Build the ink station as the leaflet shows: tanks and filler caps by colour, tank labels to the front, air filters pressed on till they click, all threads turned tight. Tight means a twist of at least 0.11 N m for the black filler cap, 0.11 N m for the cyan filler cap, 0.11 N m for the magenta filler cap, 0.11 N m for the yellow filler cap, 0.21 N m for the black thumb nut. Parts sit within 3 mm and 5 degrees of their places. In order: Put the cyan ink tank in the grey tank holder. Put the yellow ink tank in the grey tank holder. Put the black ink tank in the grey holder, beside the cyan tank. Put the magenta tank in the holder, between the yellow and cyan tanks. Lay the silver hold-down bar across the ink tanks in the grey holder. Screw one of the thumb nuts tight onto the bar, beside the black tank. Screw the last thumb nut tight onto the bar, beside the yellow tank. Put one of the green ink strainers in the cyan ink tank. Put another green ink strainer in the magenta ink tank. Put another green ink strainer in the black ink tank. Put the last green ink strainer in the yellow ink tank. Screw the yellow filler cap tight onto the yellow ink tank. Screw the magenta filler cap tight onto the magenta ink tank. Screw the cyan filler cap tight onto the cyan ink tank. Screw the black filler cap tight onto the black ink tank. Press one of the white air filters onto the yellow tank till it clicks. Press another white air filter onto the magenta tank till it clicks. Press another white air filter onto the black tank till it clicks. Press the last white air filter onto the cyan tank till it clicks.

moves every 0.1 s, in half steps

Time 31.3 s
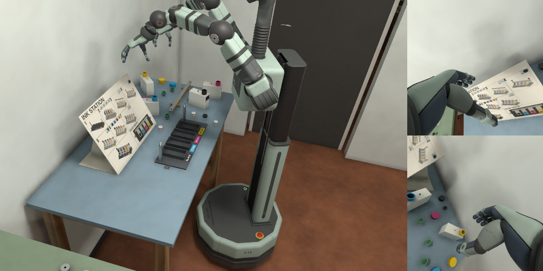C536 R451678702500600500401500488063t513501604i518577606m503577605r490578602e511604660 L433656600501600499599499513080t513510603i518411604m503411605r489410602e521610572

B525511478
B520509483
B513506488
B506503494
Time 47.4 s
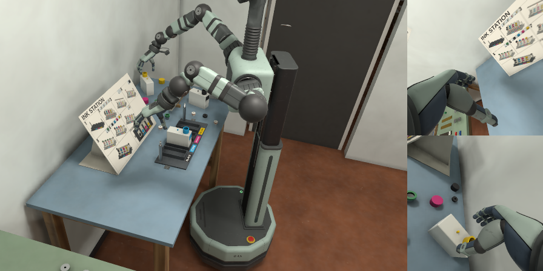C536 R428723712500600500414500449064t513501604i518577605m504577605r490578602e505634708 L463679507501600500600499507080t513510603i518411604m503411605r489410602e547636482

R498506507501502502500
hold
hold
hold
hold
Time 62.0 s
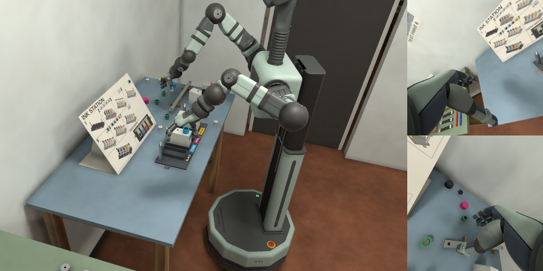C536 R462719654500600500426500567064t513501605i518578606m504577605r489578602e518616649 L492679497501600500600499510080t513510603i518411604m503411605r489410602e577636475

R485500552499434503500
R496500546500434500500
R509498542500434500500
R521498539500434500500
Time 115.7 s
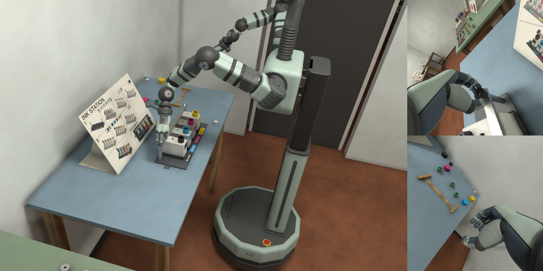C536 R523709723500600500404500527031t512518604i518560605m503561605r489561602e609631728 L467728551500600499501501600020t512477604i520443605m505445605r491464546e510633564

L502504499500500500500t502484496i499508498m500507497
Lt502483495i499509497m500508497
Lt502484495
L502502499500504500500t502485496i499508498m500507498
L501502497500522500500t502486496
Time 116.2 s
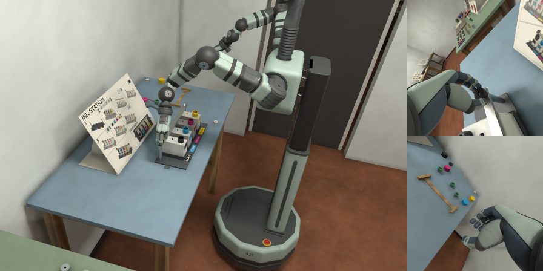C536 R523710723500600500404500527031t512518604i518560605m503561605r489561602e609631728 L467728551500600499502501600020t512477604i520444605m505445605r491464546e510633564

L501502497500548500500
L501502497502576499500
L501502496502598499500t501486496
L501502497500608500500
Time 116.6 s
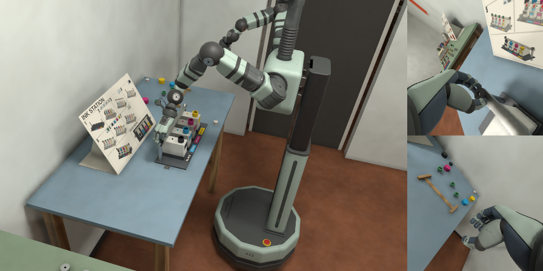C536 R523710723500600500404500527031t512518604i518560605m503561605r489561602e609631728 L467728551501600499543501590020t513477604i521444605m505445605r491464546e515625557

L501502497500610500500
L499502498502602499500
L502502499502596499500t501487496i498507498m500506497e535492402
L502502499501594502500m500506498
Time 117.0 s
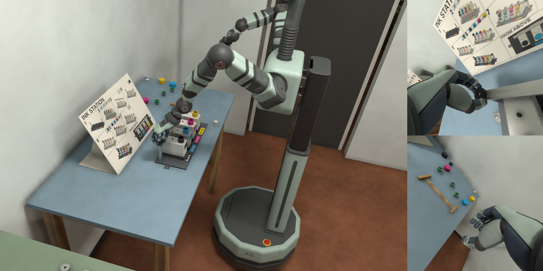C536 R523709723500600500404500527031t512518604i518560605m503561605r489561602e609631728 L467728551501600499597499524020t513477604i520444605m505445605r491464546e522620537

L502502499501592502500
L502502499500594500500t501485496
L502502499502602499500t501482495i499509498m500508497
L502502499502608499500
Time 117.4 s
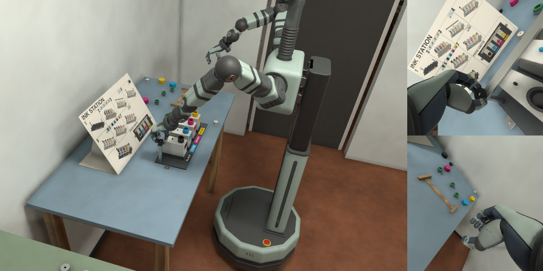C536 R523709723500600500404500527031t512518604i518560605m503561605r489561602e609631728 L467728551501600499589499454020t513477604i520444605m505445605r491464546e528624522

L502502499500610500500
L502502499500610500500t501484495i499508498
L502502499500610500500t501485496m500506498
L502502499500610500500t501486496i499507498
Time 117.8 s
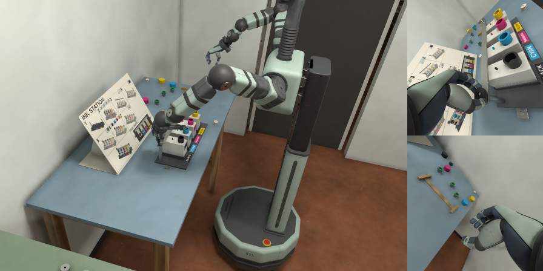C536 R523709723500600500404500527031t512518604i518560605m503561605r489561602e609631728 L466728551500600499526499403020t513477604i520444605m505445605r491464546e522632523

L502502499500610500500t501487496m500505498
L502502499500610500500i498506498
L504502499500610500500
L504502499498610501500t500487496i498508498m500506498
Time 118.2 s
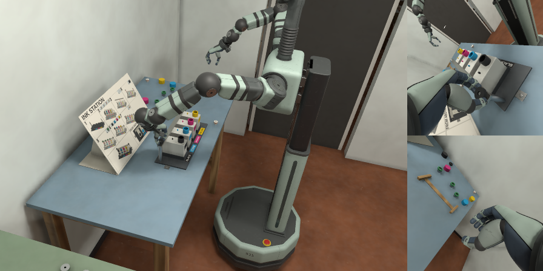C536 R523709723500600500404500527031t512518604i518560605m503561605r489561602e609631728 L466728551500600500455500411020t514477604i520443605m505445605r491464546e511645532

L504502499497610499500t500484495i499510497m500508497
L504502499497612499500t500481494i499512497m500510497e472546568
L504502499500610500500
L503500497500610500500m500510496
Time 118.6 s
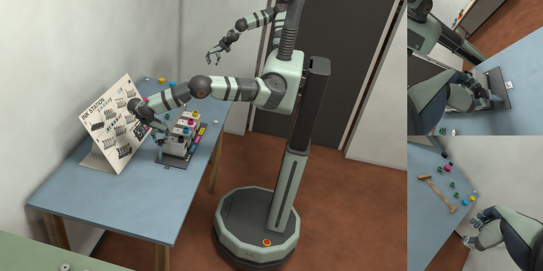C536 R523710723500600500404500527031t512518604i518560605m503561605r489561602e609631728 L466728552500600500401500483019t513476604i521444605m505445605r491464546e505654545

L501502497498610501500t501482494i498510497m500509496
L501502497497600499500t501488497i498506498m500506498
L501500497497574499500t501497500i500501500m500502500e498510554
L501504497498548501500t501500500i500499500m500500501e502506546
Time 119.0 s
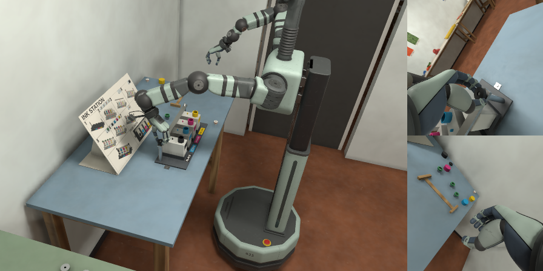C536 R523710723500600500404500527031t512518604i518560605m503561605r489561602e609631728 L467728552501600500412501547020t512477604i520443605m506444605r491464546e503657559

L501502497500534500500t501501500e503496554
L501500497500520500500i500499500m500499500e504492545
L501500497500502500500t500501500i500499500
L501500496501476502500t500504500i500496500m500497499
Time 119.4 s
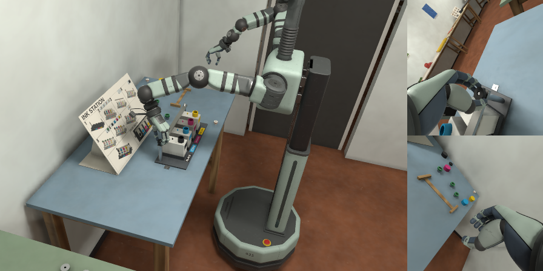C536 R523710723500600500404500527031t512518604i518560605m503561605r489561602e609631728 L466728552501600500423501564024t513478604i521441605m505442606r491464546e504655567

L502500495501452502500t500507500i500492500m500492499r500501503
L503500497500422500500i499494500m500492499r500501504
L504498499500398500500i499497500m500495500r500500506
L504496499500388500500t500502500m500499500r500501505
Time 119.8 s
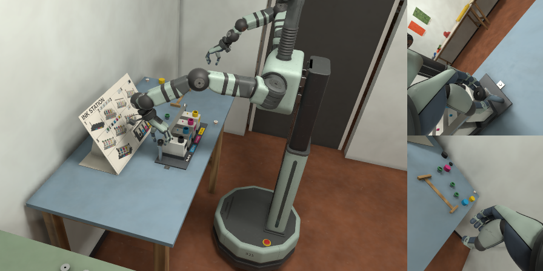C536 R523710723500600500404500527031t512518604i518560605m503561605r489561602e609631728 L466729551500600499401500513037t513485604i520435605m505434605r492465550e504652553

L503498497500388500500r500501504
L503500497501388502500t500501500m500501500r500501503
L502498499501388502500
L502498499503388501500
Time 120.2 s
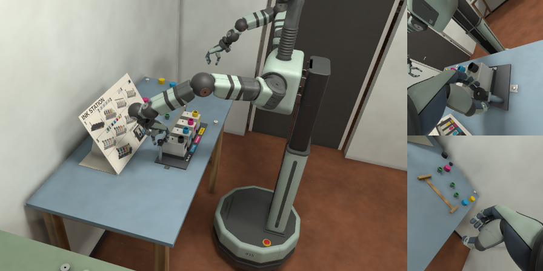C536 R523709723500600500404500527031t512518604i518560605m503561605r489561602e609631728 L466729551500600499426500432038t512486604i520435605m505435605r492466555e509647536

L502498499503388501500r500500501
L504498499500390500500
L504498499500388500500
L502500499500388500500e557464441
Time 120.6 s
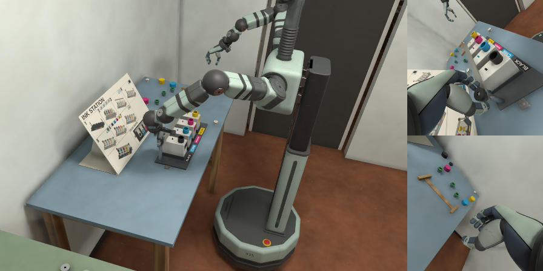C536 R523709723500600500404500527031t512518604i518560605m503561605r489561602e609631728 L467729551501600499504499400038t512486604i520435605m505435605r492466556e520636522

L502500499500390500500
L502498499501390502500
L502498499499388503500
L502498499498390501500
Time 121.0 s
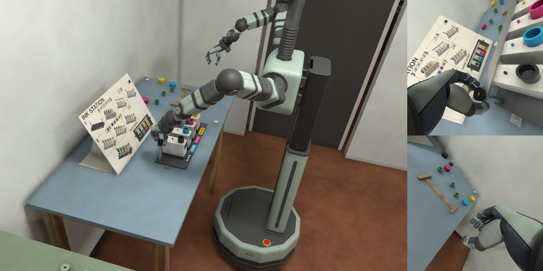C536 R523709722500600500404500527031t512518604i518560605m503561605r489561602e609631728 L467729551501600499578499437038t512486604i520435605m505435605r492466556e530630514

L500498500500392500500
L500498500501398502500
L500498500499406503500
L500500500498408501500
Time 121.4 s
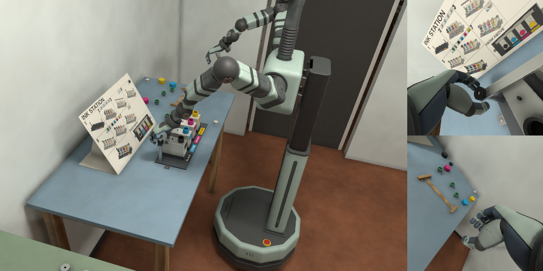C536 R523709723500600500404500527031t512518604i518560605m503561605r489561602e609631728 L467729551501600500600499501038t512486604i520435605m505435605r492466556e525624526

L501500502500408500500
L501498502500404500500
L502500499500396500500e458526596
L502500499500390500500t500499500i500502500m500501500
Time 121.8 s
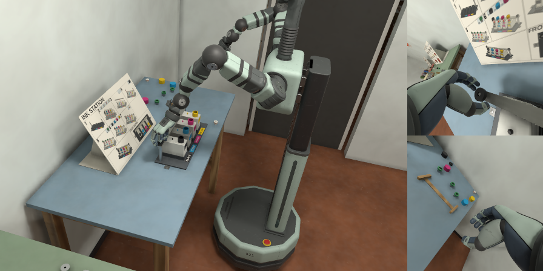C536 R523710723500600500404500527031t512518604i518560605m503561605r489561602e609631728 L467728551500600499568500574038t512486604i520435605m505435605r492466556e515625548

L502500499500386500500t500495500i500506500m500505500
L503502501500390500500t500492500m500508500
L503502501500410500500t500496500i500505500m500504500e480544569
L502500499500436500500t500496500i500506500m500504500e492528558
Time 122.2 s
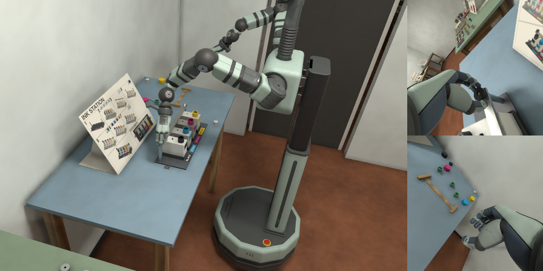C536 R523710723500600500404500527031t512518604i518560605m503561605r489561602e609631728 L467728551500600499495501600026t513480604i520441605m505441605r492466556e509635563

L502498499500466500500t500497500m500504500
hold
Lm500501500
Lt501487497i499508498m500505498r500500498
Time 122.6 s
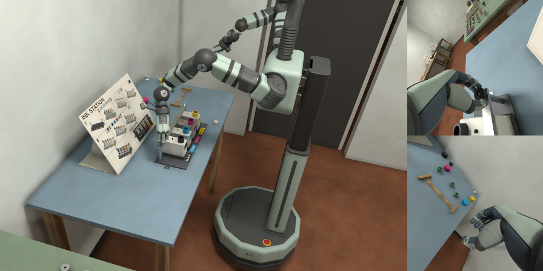C536 R523709723500600500404500527031t512518604i518560605m503561605r489561602e609631728 L467728551500600499480501598023t513479605i520443606m505443605r492466556e509637567

L502500499502504499500t502477492i498513496m499509496
L502500499500524500500m499510496r500500497
L501500497500550500500i498514496m500510497
L502500495500578500500t502482494r500500498
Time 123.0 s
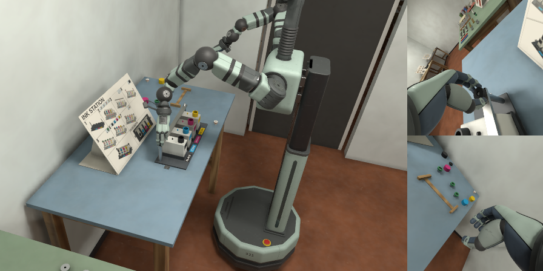C536 R523710723500600500404500527031t512518604i518560605m503561605r489561602e609631728 L467728551501600499499501600019t513476604i520444606m504444605r492466553e510633565

L502500495500602500500t501483495i498512496m501509497r500500498
L501500496502610499500t501485495i498510497m500507497r500500498
L501500497502610499500t500488497i498508498m500505499r500500498
L501500497501606502500t500490497i498507498m500503499r500500498
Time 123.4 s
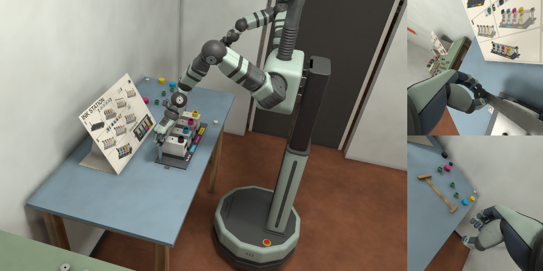C536 R523710723500600500404500527031t512518604i518560605m503561605r489561602e609631728 L467728551501600499572500570019t513477604i521445606m505445605r492466551e517622553

L501500497501598502500t500491498r500499498
L501502497500592500500t500492498i499506498m500503499r500499498
L501502497500590500500
L501500497502594499500t500491498r500499498
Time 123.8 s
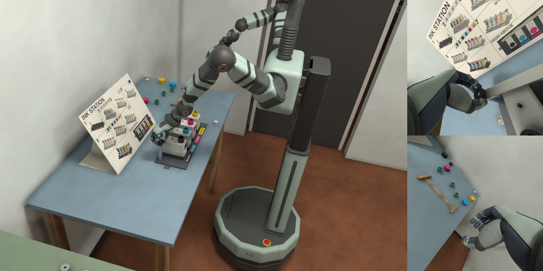C536 R523709723500600500404500527031t512518604i518560605m503561605r489561602e609631728 L467729551500600499599500513020t513478604i520444605m505444605r492465548e524620532

L501500497502600499500t500489497i499508498m500505498
L501500497500606500500t500487497i498509498m500506498r500499499
L502500499500610500500t500486496
L502500499500612500500
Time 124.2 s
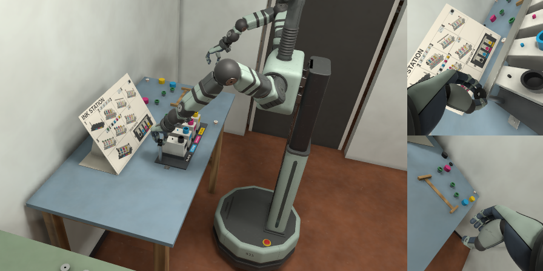C536 R523709723500600500404500527031t512518604i518560605m503561605r489561602e609631728 L467729551501600500574499433020t513477604i520445606m505445605r492464547e527626521

L501500497500614500500t501487496
L499500498500614500500
L500500500499614503500t500489497i499508498m501505498
L502500499499614503500
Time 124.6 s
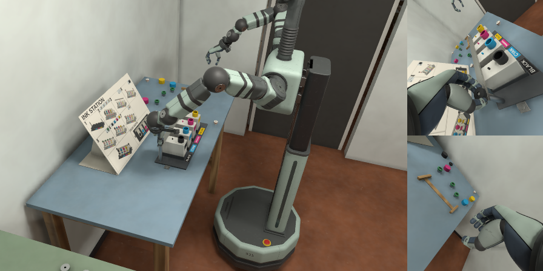C536 R523709723500600500404500527031t512518604i518560605m503561605r489561602e609631728 L466729551500600500496500400020t513477604i520444606m505445605r492464547e517636526

L502500499500612500500
L502500499499610498500t499490498
L502500499497612499500e462560561
L502500499498612501500
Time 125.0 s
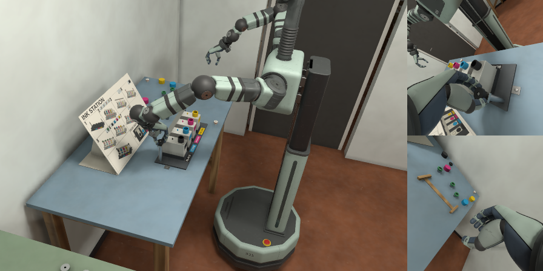C536 R523709723500600500404500527031t512518604i518560605m503561605r489561602e609631728 L466729551500600500428500430020t512477604i521444606m506444605r492464547e508650537

L502500499500612500500
L502500499498612501500t501491498i498507498m500505499
L502500499498612501500
L502500499498606501500t501494499i499505499m500503499
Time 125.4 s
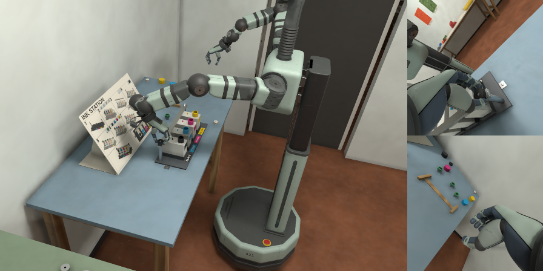C536 R523710723500600500404500527031t512518604i518560605m503561605r489561602e609631728 L467729551500600500402500520020t512477604i520444606m506443605r492464547e504656552

L502500499498578501500t500498500i500502500m500501500
L502500499500546500500t499500500i501500500m500500499e498506541
L504502499500532500500t499500500i500499500m500499500e503498544
L504502499500524500500t500501500e503494550
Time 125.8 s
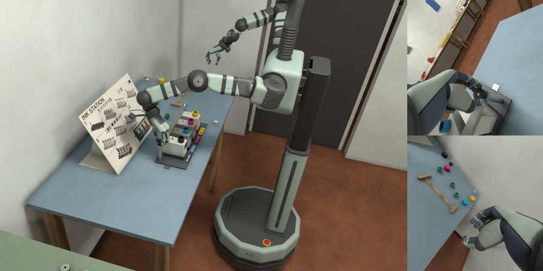C536 R523709723500600500404500527031t512518604i518560605m503561605r489561602e609631728 L466729551500600499420501561023t512479605i521444606m506443605r492464547e503657563

L502500499500512500500i500498500m500499500
L504496499501494502500t500503500i500497500m500497500
L503498497501468502500t500506499i500492499m500493499r500501502
L503500497500440500500t500507500m500492500r500501504
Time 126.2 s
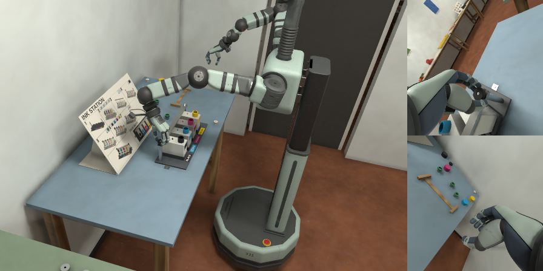C536 R523710723500600500404500527031t512518604i518560605m503561605r489561602e609631728 L466729552500600500420500560027t512480605i521441606m506440605r492464547e504654564

L503500497502412499500m500495500r500501504
L503498497501396502500m500499500r500501505
L503498497500388500500t501501500i499500500r500501504
L504498499500386500500r500501504
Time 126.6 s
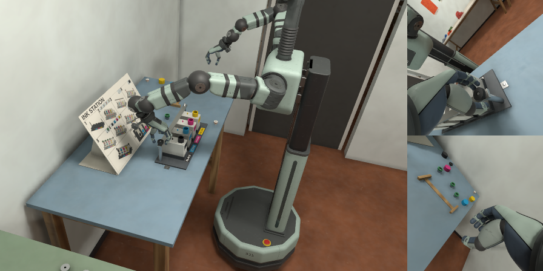C536 R523709723500600500404500527031t512518604i518560605m503561605r489561602e609631728 L466729551500600499401500485039t512486605i520435605m506435605r492466553e505652547

L504498499501386502500
L502498499501388502500
L502498499502390499500
L502498499502390499500
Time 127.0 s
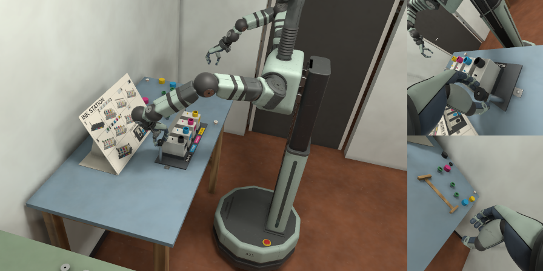C536 R523709723500600500404500527031t512518604i518560605m503561605r489561602e609631728 L466729551501600499448500415038t513486605i520435605m506435605r492466555e512644531

L503498497501388502500
L504498499501388502500
L502498499500390500500e555464448
L502500499500388500500
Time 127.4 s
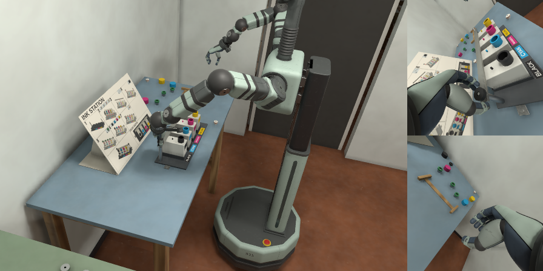C536 R523709723500600500404500527031t512518604i518560605m503561605r489561602e609631728 L467729551501600500531499405038t513486605i520435605m506435605r492466555e524634518

L502500499500388500500
L502498499498388501500
L502498499498390501500
L500498500499394503500e483476540
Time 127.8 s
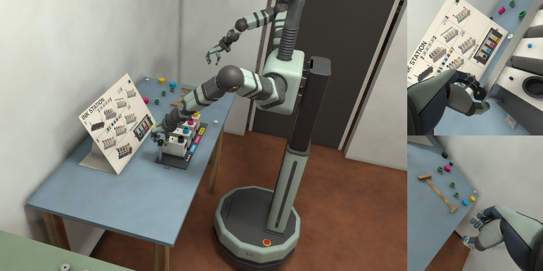C536 R523709723500600500404500527031t512518604i518560605m503561605r489561602e609631728 L467729551502600499592498461038t513486605i520435605m506435605r492466555e530627516

L500498500499402503500
L500498500501408502500
L501500502500408500500
L501500502500406500500
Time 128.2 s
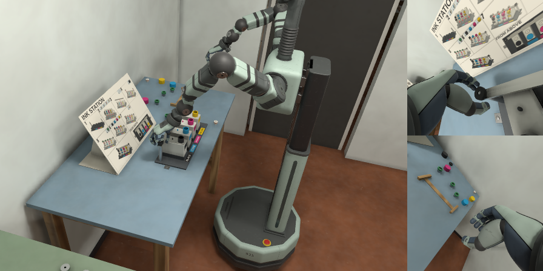C536 R523709723500600500404500527031t512518604i518560605m503561605r489561602e609631728 L467729550501600500595499532038t513486605i520435605m506435605r492466555e521623533

L501500502500402500500
L500500500500396500500
L500500500500388500500t500497500i500502500m500502500
L503500501500384500500t500495500i500506500m500506500
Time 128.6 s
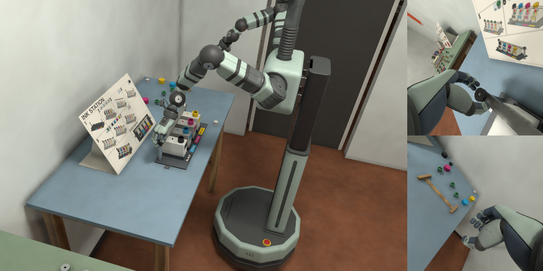C536 R523710723500600500404500527031t512518604i518560605m503561605r489561602e609631728 L466728551500600499545500589038t513486605i520435605m506435605r492466555e513628554

L504502501500394500500t500495500i500509500m500509500
L503502501500418500500t500495500i500504500m500504500e481544558
L502500499502446499500t500495500i500504500m500505500e493524550
L502498499502474499500i500501500
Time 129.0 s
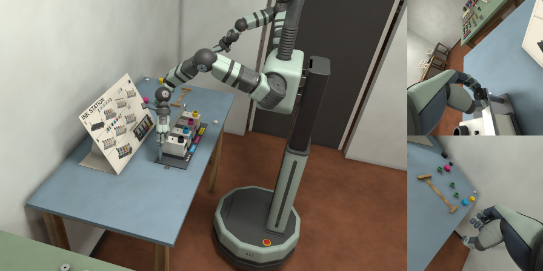C536 R523710723500600500404500527031t512518604i518560605m503561605r489561602e609631728 L467729551500600499483501599025t513480605i520442605m506442605r492466555e509636566

L504498499500494500500t500499500i500501500m500501500
Lt501488497i499506499m499505498r500500499
Lt502476491i499512496m499511495r500500497
L501500497500510500500t503472488i498514495m499513494
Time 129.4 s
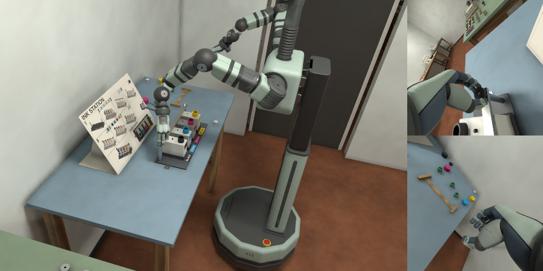C536 R523710723500600500404500527031t512518604i518560605m503561605r489561602e609631728 L467729551500600499480501598020t513477604i520443605m505444605r492466554e509637567

L501500497500530500500t502476490m500510496
L501498496500558500500t502476491i498515496m500511496r500500498
L500498494500588500500t502477491r500500498
L500500494500606500500t502478491i499514496r500500498
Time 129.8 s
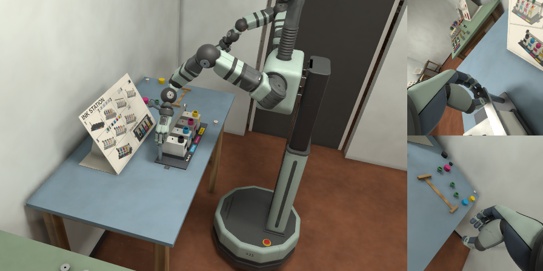C536 R523710723500600500404500527031t512518604i518560605m503561605r489561602e609631728 L467729551501600499523501597019t513476604i520444605m505445604r492466551e512629563

L501500496500612500500t502480493i499511497m500508497r500500498
L501500497500610500500t501483495i499509498m500506499r500500498
L501500497502602499500t501486496i498508498m500505499r500499498
L501500497502596499500t501488497i498507498m500504499r500499498
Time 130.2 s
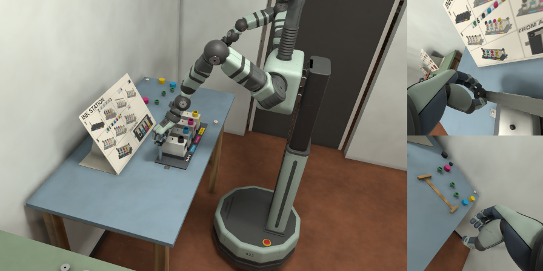C536 R523710723500600500404500527031t512518604i518560605m503561605r489561602e609631728 L467729551501600499582500558019t513476604i521444605m505445605r492466549e519620548

L501500497500594500500t501490497i498506498
L501500497500592500500t500490498m501503499r500499499
L502500499500594500500t500489497
L502500499500602500500t500486496i499508498m500505498r500499499
